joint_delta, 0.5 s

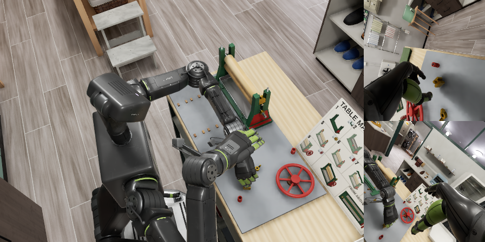R joints 134 68 -72 120 -73 80 -146, 348 -199 474, 29 17 -94, 81 47 34, 96, tips 15 -12 123, 21 106 124, 4 106 125, -13 107 122, -28 104 102. L joints 84 14 -95 96 84 -42 -36, 429 -131 85, 36 -13 -92, 35 94 1, 25, tips 15 -19 125, 15 -74 126, 6 -44 74, -10 -40 66, -21 -39 60. Torso joints 461. Base. Camera 161 -618 1310, 6 56 -82, 96 -26 -11

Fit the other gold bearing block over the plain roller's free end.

L493489496500488505509499t500500500i500500500m499500500l500500500 B500500500
